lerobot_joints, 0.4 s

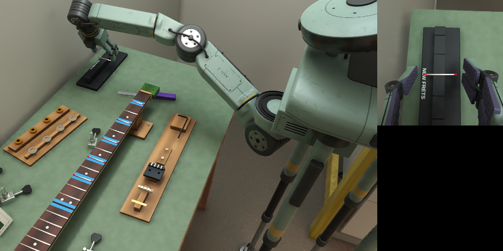R joints 25 115 -117 44 -83 95 97, 906 -175 981, 4 -48 -88, -100 -8 0, 72. Torso joints 608. Base. Camera 235 775 1750, 21 -67 -71, -92 -38 9
{"j1.pos": 25.2, "j2.pos": 115.3, "j3.pos": -116.6, "j4.pos": 44.2, "j5.pos": -82.5, "j6.pos": 95.4, "j7.pos": 97.1, "grip.pos": 60, "t1.pos": 608.2, "forward.pos": 0.0, "left.pos": 0.0, "turn_left.pos": 0.0}

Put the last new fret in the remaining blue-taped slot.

{"j1.pos": 26.0, "j2.pos": 114.5, "j3.pos": -116.6, "j4.pos": 46.3, "j5.pos": -82.8, "j6.pos": 94.1, "j7.pos": 98.7, "grip.pos": 60, "t1.pos": 608.2, "forward.pos": -0.1, "left.pos": 0.0, "turn_left.pos": 0.0}
